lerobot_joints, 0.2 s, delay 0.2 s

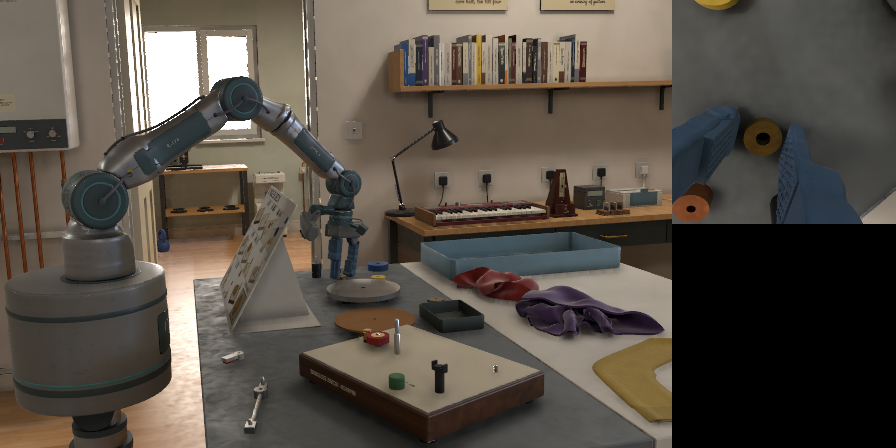R joints -22 53 80 -2 55 -97, 607 220 15, -12 -8 -99, -86 -50 14, 35. Torso joints 152. Base. Camera 310 -1601 460, 16 97 -16, 99 -17 -3
{"j1.pos": -21.5, "j2.pos": 53.0, "j3.pos": 80.1, "j4.pos": -1.9, "j5.pos": 54.7, "j6.pos": -97.3, "grip.pos": 39, "t1.pos": 151.9, "forward.pos": 0.0, "left.pos": 0.0, "turn_left.pos": 0.0}

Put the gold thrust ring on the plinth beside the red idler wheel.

{"j1.pos": -21.5, "j2.pos": 53.4, "j3.pos": 80.2, "j4.pos": -1.9, "j5.pos": 54.1, "j6.pos": -97.3, "grip.pos": 39, "t1.pos": 151.8, "forward.pos": 0.0, "left.pos": 0.1, "turn_left.pos": 0.0}
